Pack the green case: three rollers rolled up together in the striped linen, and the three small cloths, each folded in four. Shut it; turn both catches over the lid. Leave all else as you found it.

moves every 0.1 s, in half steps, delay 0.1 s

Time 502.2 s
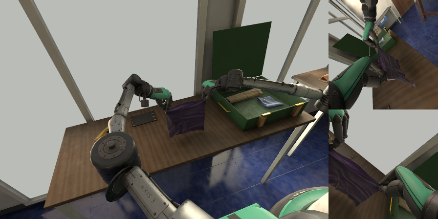C539 R541617409491598519461479590000t516543624i522551626m503547624r487547621l472549609e638584355 L493615394509598518406515468000t513456624i523451625m503448627r488453621l472451609e469573298

R509512489 L499514486
R510514487504500500500 L498514483
R510516487 L498516483
R511516485503502502500 L498516483
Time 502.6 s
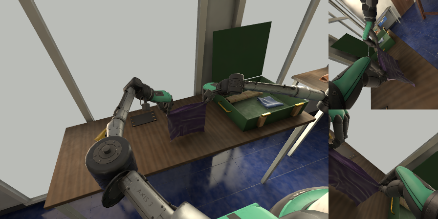C539 R542620406491597521461477589000t516543624i522551626m503547624r487547621l472549609e640585354 L494618391509598518406515468000t513456624i523451625m503448627r488453621l472451609e466574295

R512518484 L500518479
R515522478502502501500 L503522474
R516526472503500499500 L504526470
R516530468504500500500 L505528466
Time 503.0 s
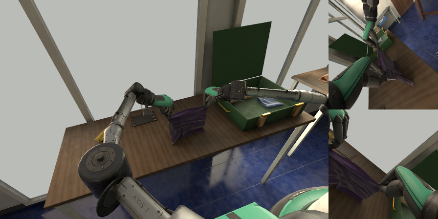C539 R543623403490597522462475589000t516543624i522551626m503547624r487547621l472549609e642587353 L495621388509598518406514468000t513456624i523451625m503448627r488453621l472451609e464575292

R514530467 L506530465
R516530468 L506530462500500500500e479504467
R516530468502502501500 L506532462
R516532468504502500500 L506530465
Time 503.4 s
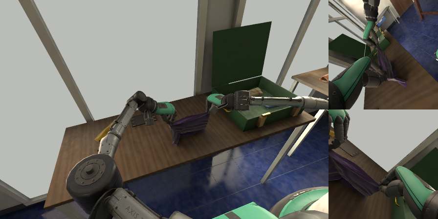C539 R545629396489596524462473588000t516543624i522551626m503547624r487547621l472549609e646590352 L497627381509598518406515468000t513456624i523451625m503448627r488453621l472451609e460577286

R516534468 L506532465
R516534468502500501500e518510492 L505532466
R515534470502500501500 L505534466
R514532471 L505534466
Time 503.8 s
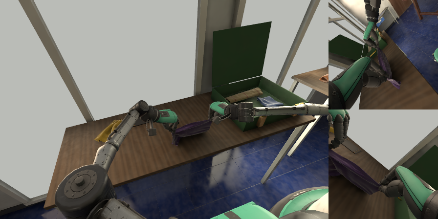C539 R547635390489596526462471588000t516543624i522551626m503547624r487547621l472549609e649593350 L499633375509598518406515468000t513456624i523451625m503448627r488453621l472451609e457579280

R514530471503500499500 L505530468
R514530471 L504530470
R513528477502500501500 L503528474
R513526482 L503526479
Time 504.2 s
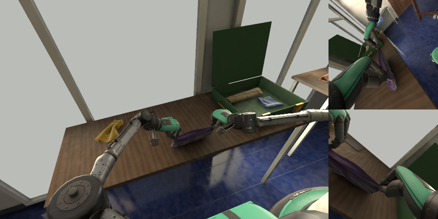C539 R550642383488595528462470587000t516543624i522551626m503547624r487547621l472549609e651597348 L501640368509598518406515468000t513456624i523451625m503448627r488453621l472451609e455581275

R511524485 L501524482
R510522487501502498500 L500520484e496496491
R510520487 L500520484e496498491
R509518489 L499518486
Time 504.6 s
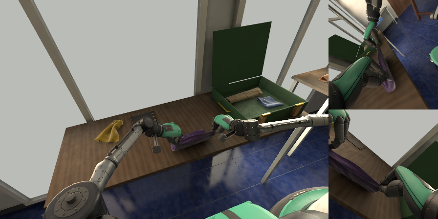C539 R551646380488595528462469587000t516543624i522551626m503547624r487547621l472549609e652599347 L502645365509598518406515468000t513456624i523451625m503448627r488453621l472451609e454582273

R509518489 L499520486
R508518491 L498516487
R508516491 L498516487
R508514493 L497514489
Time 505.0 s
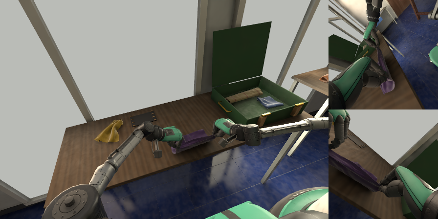C539 R551650378488595529462469587000t516543624i522551626m503547624r487547621l472549609e653601346 L503648363509598518406515468000t513456624i523451625m503448627r488453621l472451609e454583272

L498508492
hold
hold
R504500500
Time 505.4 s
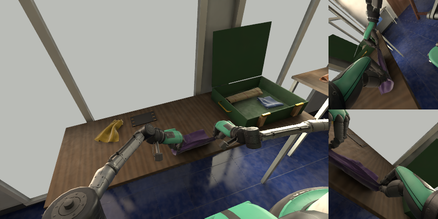C539 R552651377488595529462469587000t516543624i522551626m503547624r487547621l472549609e653602346 L503650362509598518406515468000t513456624i523451625m503448627r488453621l472451609e454583271

hold
R502494504e501490503 L494494503
R500484512 L492484509
R499474518 L491474516
R498468520 L490470517
R494464522 L491464520
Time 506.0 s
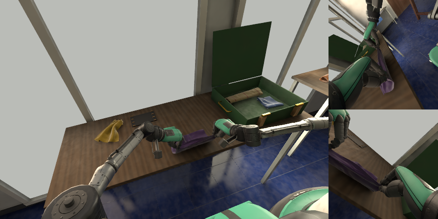C539 R551648379488595528462469587000t516543624i522551626m503547624r487547621l472549609e652599347 L503646364509598518406515468000t513456624i523451625m503448627r488453621l472451609e454582273

R493460524 L489460524
R493456524 L491456525
R494450522 L491452525
R495444520498500499500e496470511 L492446518
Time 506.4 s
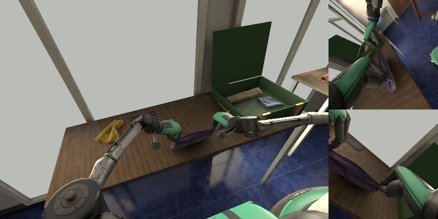C539 R549640383488595528462469587000t516543624i522551626m503547624r487547621l472549609e651596349 L501639368509598518406515468000t513456624i523451625m503448627r488453621l472451609e455580276

R496436516e496466511 L492438514e500472507
R498430512497500498500e496466511 L494432510
R499428509497500498500e497468510 L494426510
R502430501497500498500 L497430501
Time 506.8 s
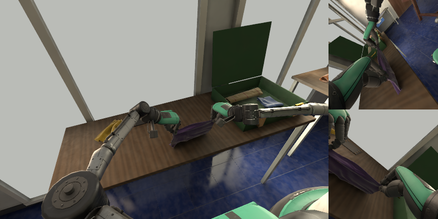C539 R548628386489596527462471588000t516543624i522551626m503547624r487547621l472549609e650590351 L500626371509598518406515468000t513456624i523451625m503448627r488453621l472451609e455575277

R505436487 L502438488
R510446474 L506446473
R515450462 L510450462
R516458456 L511456456
